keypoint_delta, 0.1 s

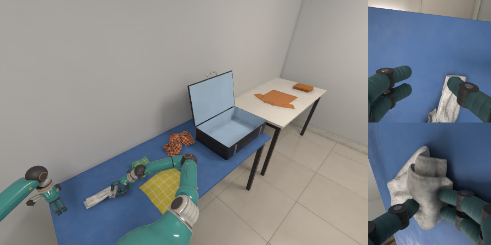R -449 980 684, -75 65 -14, 63 76 13, 22, tips 0 -21 145, 12 19 146, -12 19 146. L -611 808 482, 0 100 1, -70 -1 72, 40, tips 0 29 146, 12 -28 146, -12 -28 146. Base. Camera 1011, -1 56 83, 100 1 0

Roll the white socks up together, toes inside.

R497479499513526503541531508t500494500i500507500m500506500 L500500500t500500500i500500500m500500500 B500500500
